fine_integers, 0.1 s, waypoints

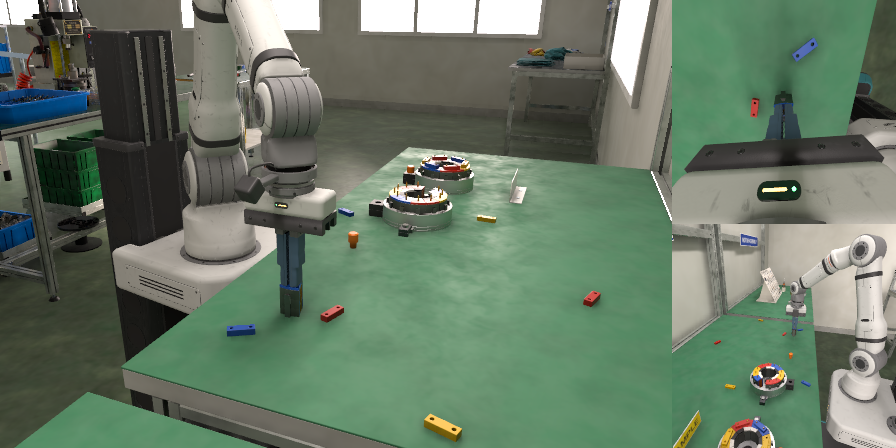R 426 -242 57, 0 0 -100, -98 -18 0, 2. Base. Camera 848 -796 389, -50 79 -35, 84 54 1
42641,-24248,5668,24067,-20131,-18,227,0,0,0

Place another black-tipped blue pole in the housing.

42639,-24249,7664,24161,-19985,29,0,61,1,3
